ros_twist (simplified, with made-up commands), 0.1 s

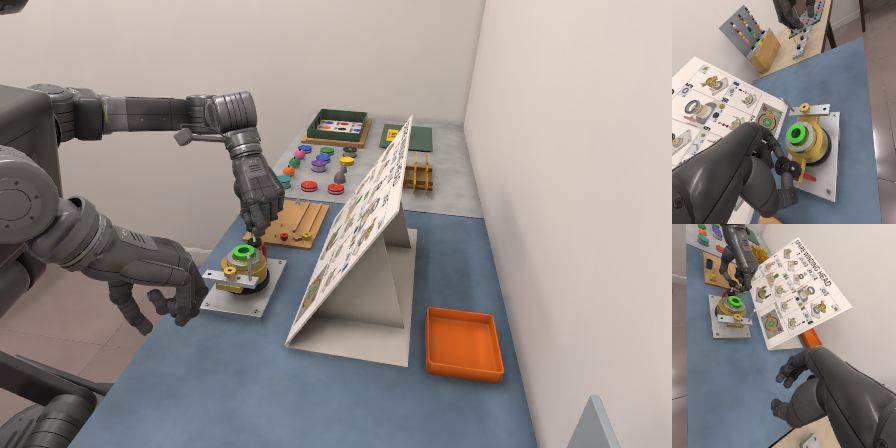R 431 -288 162, 0 0 -100, 82 57 0, 23, tips 15 28 124, 24 66 126, 6 66 125, -10 40 66, -21 39 59. L 487 39 86, 0 0 -100, -50 87 0, 11, tips 17 -28 107, 18 -64 108, 6 -44 68, -10 -41 60, -22 -40 54. Base. Camera 619 -703 533, 2 87 -50, 100 -1 3

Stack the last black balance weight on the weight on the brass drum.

right_twist: {linear: {x: 0.000, y: 0.000, z: 0.000}, angular: {x: 0.00, y: 0.00, z: 0.00}}
right_gripper: {position: 0.023}
right_thumb: {thumb_x: 0.000, thumb_y: 0.000, thumb_z: 0.000}
right_index: {index_x: 0.000, index_y: 0.000, index_z: 0.000}
right_middle: {middle_x: 0.000, middle_y: 0.000, middle_z: 0.000}
right_ring: {ring_x: 0.000, ring_y: 0.000, ring_z: 0.000}
right_little: {little_x: 0.000, little_y: 0.000, little_z: 0.000}
left_twist: {linear: {x: 0.008, y: -0.010, z: -0.006}, angular: {x: 0.00, y: 0.00, z: 0.00}}
left_gripper: {position: 0.009}
left_thumb: {thumb_x: 0.000, thumb_y: 0.000, thumb_z: 0.000}
left_index: {index_x: 0.000, index_y: 0.000, index_z: 0.000}
left_middle: {middle_x: 0.000, middle_y: 0.000, middle_z: 0.000}
left_ring: {ring_x: 0.000, ring_y: 0.000, ring_z: 0.000}
left_little: {little_x: 0.000, little_y: 0.000, little_z: 0.000}
cmd_vel: {linear: {x: 0.000, y: 0.000}, angular: {z: 0.00}}
